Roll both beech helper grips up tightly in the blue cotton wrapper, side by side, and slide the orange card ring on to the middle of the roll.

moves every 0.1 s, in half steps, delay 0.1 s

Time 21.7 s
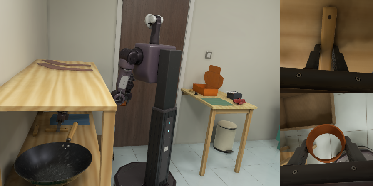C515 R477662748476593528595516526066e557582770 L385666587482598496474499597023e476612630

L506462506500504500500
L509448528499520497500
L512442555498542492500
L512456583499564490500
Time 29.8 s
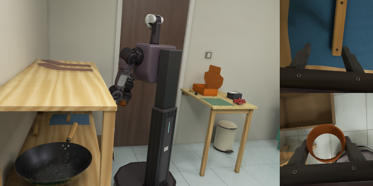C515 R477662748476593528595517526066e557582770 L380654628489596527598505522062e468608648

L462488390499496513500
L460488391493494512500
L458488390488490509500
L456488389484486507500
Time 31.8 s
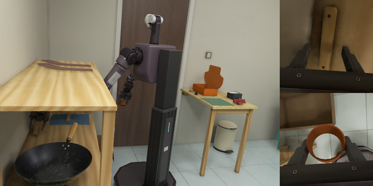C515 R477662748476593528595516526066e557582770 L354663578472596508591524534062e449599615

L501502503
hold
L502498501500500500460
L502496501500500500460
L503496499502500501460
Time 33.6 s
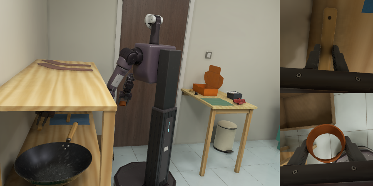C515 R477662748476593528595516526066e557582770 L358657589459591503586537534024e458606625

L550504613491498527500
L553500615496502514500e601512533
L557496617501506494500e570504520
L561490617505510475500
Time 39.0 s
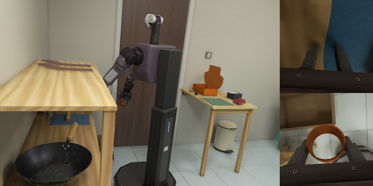C515 R477662748476593528595516526066e557582770 L354666638500600500597500524034e444597633

L511506502
L519506504
L523506504
L523506504
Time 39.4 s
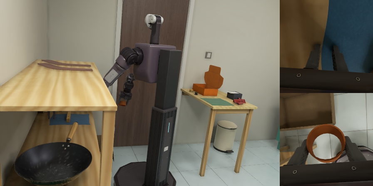C515 R478662748476593528595517526066e557582770 L356667639501600500597499524016e445598633

hold
hold
hold
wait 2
L511492502499500502500
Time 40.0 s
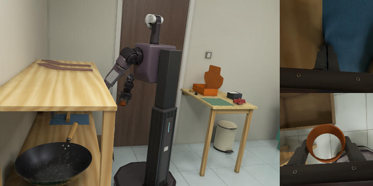C515 R477662748476593528595517526066e557582770 L357667639500600500597500524002e447600633

L517474503
L523444504500500504500
L531422507498500508500
L545424510497502512500
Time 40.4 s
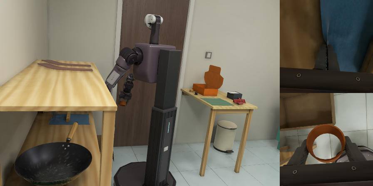C515 R477662748476593528595516526066e557582770 L360661640498600500597502524002e452603633

L558432515496502514500
L569448517495500516500
L578464518495500520500
L582480518497500521500
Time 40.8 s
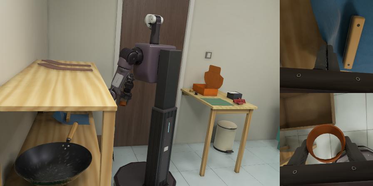C515 R477662748476593528595516526066e557582770 L371647643487599497596514523002e467610630

L581494520495500520500
L571514518495500520500
L559532514495500520500
L543542509496500514500
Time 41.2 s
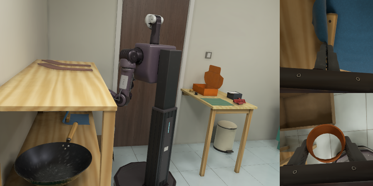C515 R478662748476593528595517526066e557582770 L388645647471595493593530522002e487612618

L529548505500500507500
L514548504501500503500
L503544502e502502504
L495536497
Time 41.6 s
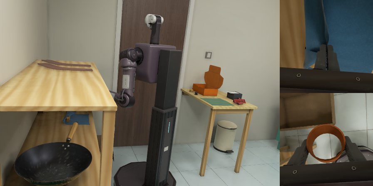C515 R477662748476593528595517526066e557582770 L395656648464593492590537522002e493610608

L490526497500500500516
L493512496
hold
hold
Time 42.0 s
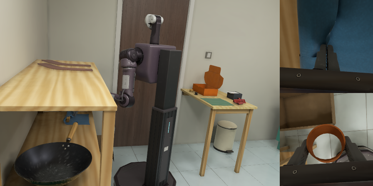C515 R477662748476593528595517526066e557582770 L393662648464593492590537522002e493611610

hold
hold
L504498500
L517498503502500497500
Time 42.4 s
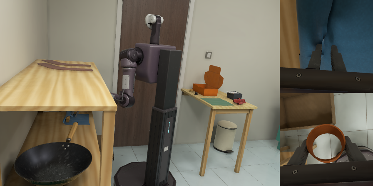C515 R477662748476593528595517526066e557582770 L393662648464593492590537522018e493611610

L533498508504500489516
L555500513505500480500
L576504517505500471500
L592508521509498466500
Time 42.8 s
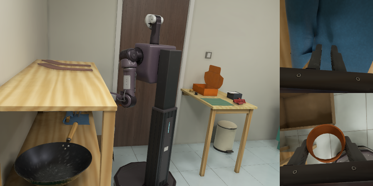C515 R477662748476593528595516526066e557582770 L400662649472596494593528522018e497611613

L595510523509498466500
L573506517504500473500
L546504508504500481500
L521502503
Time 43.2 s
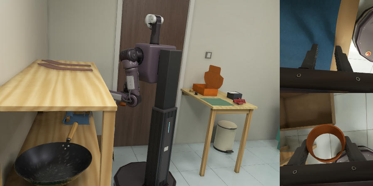C515 R478662748476593528595517526066e557582770 L419664654496600499597504524034e505612622

hold
hold
hold
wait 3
L499498497
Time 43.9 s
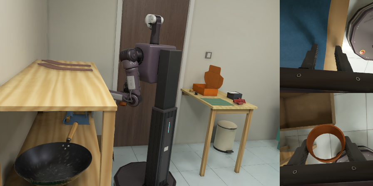C515 R477662748476593528595517526066e557582770 L421664655499600500597500524034e507611623

hold
hold
hold
L498506499
L495512497
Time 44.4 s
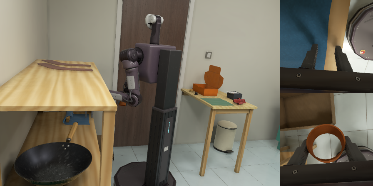C515 R477662748476593528595517526066e557582770 L421664654499600500597501524034e506611623

L497514498
L498514499500500500466
L492508498
L487504495
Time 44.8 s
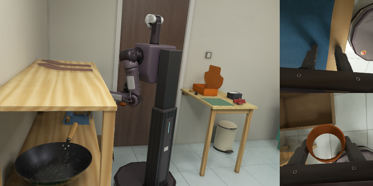C515 R477662748476593528595517526066e557582770 L420667654499600500597501524033e506612624

L483504493
L483504493
L491504495
hold
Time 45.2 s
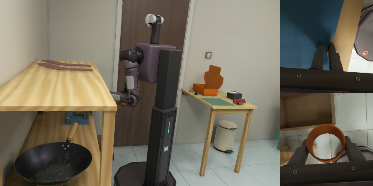C515 R477662748476593528595517526066e557582770 L416667653499600500597501524004e503612625

hold
hold
hold
L498490496501500498500
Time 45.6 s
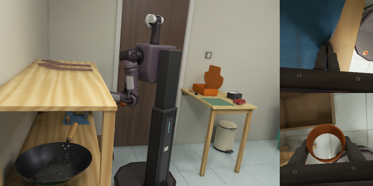C515 R478662748476593528595517526066e557582770 L416667653499600500597501524002e502612626

L491472495
L482442494501500498500
L474422494500500496500
L461420491501502494500
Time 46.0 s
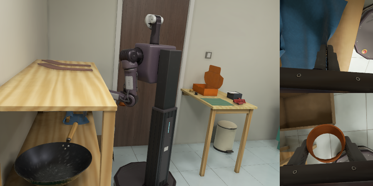C515 R477662748476593528595517526066e557582770 L413658652501600501597499524002e500613627

L446428485501502494500
L434444482504500493500
L423458481504500493500
L417476479502500492500
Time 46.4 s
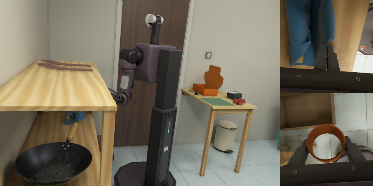C515 R477662748476593528595517526066e557582770 L400644649506600503597493524002e485613632

L415490478503500490500
L422506480503500490500
L431520483502500492500
L446534485502500497500
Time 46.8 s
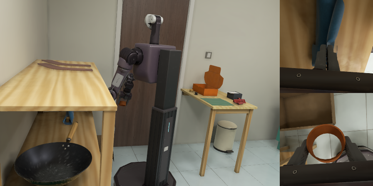C515 R477662748476593528595516526066e557582770 L381644645514599505596485523002e464609636

L462542489501500498500
L478550494
L490552497500500500500
L504546500
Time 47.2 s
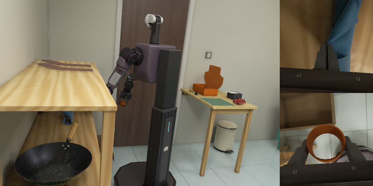C515 R477662748476593528595517526066e557582770 L373654643517598506596482523002e455605636

L514538504
L520532505
L520524502500500500516
L512512503
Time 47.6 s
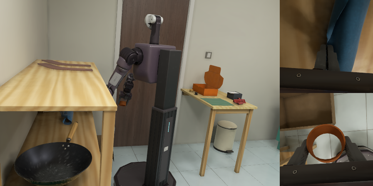C515 R477662748476593528595517526066e557582770 L376663643517598506596482523002e457605636

hold
hold
hold
hold
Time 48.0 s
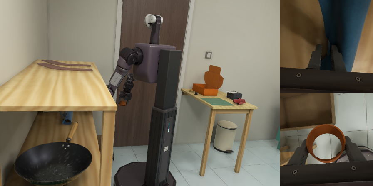C515 R477662748476593528595516526066e557582770 L376664644517598506596482523018e458606636

L501496498
L485496494500500504500
L471490490498500508540
L476462481496500511540
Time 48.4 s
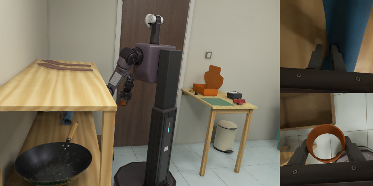C515 R477662748476593528595517526066e557582770 L374663643515599506596484523018e457606636

L497436473495500516540
L540436468503500518540
L577454467510500518540
L574474472509500512533
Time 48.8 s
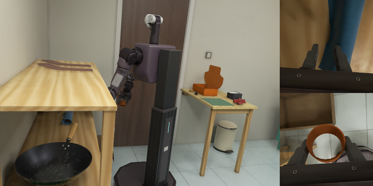C515 R477662748476593528595516526066e557582770 L377652637503600506597496523039e463608634

L550486483505500507500
L523494493
L508498498
hold
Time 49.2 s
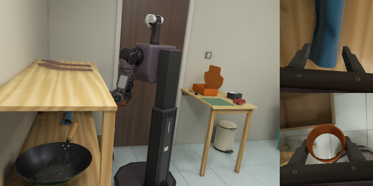C515 R477662748476593528595517526066e557582770 L386649633498600510597500523064e475612637

hold
hold
hold
L504498500
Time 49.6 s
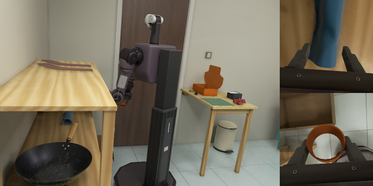C515 R477662748476593528595517526066e557582770 L386649633498600510597500523064e476612637

Le502500492
hold
hold
hold
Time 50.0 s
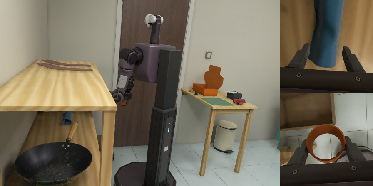C515 R477662748476593528595517526066e557582770 L386649633498600510597500523064e476612636

L511512497
L518530492
L517548491
L507560495
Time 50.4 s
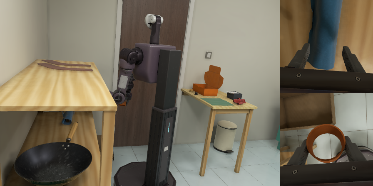C515 R477662748476593528595516526066e557582770 L388654632498600510597500523064e478612636

L503556499
L502542501500500500460
L503522499501498503460
L503506499501498503460
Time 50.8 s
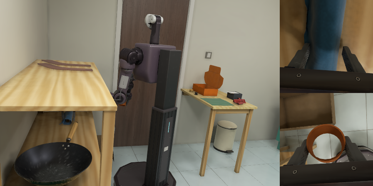C515 R477662748476593528595516526066e557582770 L389665632498600510597499523064e480612636

L503498499500500500500
hold
L500498500500500500460
L502498501500500500490
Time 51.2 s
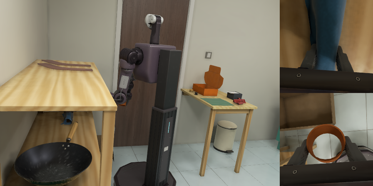C515 R477662748476593528595517526066e557582770 L389666632498599510597500523028e480612637

L503496499500500500490
L503498499500500500490
L503498499500500500490
hold
